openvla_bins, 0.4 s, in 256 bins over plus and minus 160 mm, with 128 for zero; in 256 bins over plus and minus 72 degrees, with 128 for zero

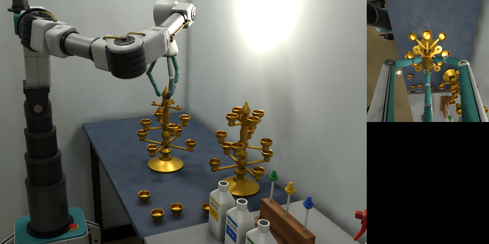R -63 -103 1478, -2 93 36, 98 8 -17, 39, tips 0 -26 200, 22 13 200, -22 13 199. Base. Camera 719, 2 -94 -35

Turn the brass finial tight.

128 128 128 129 61 103 56 128 128 128 128 128 128 128 128 128 128 128 128
